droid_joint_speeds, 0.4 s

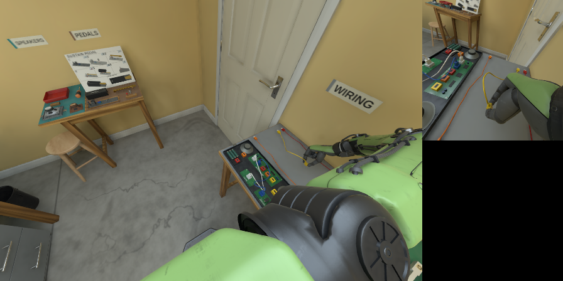R joints -62 83 50 51 98, 196 -645 84, -15 30 -94, 98 -8 -18, 3, tips 16 34 124, 16 60 126, 7 45 63, -10 43 55. Torso joints 774. Base. Head -29 52. Camera 116 -37 721, 55 -30 -78, -48 -88 0

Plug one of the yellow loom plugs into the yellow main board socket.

[0.10, -0.11, 0.38, 0.30, 0.17, 1.00, 0.003, 0.022, -0.011, 0.004, -0.021, -0.013, 0.000, 0.000, 0.000, 0.000, 0.000, 0.000, 0.000, 0.000, 0.000, 0.000, 0.00, 0.00]
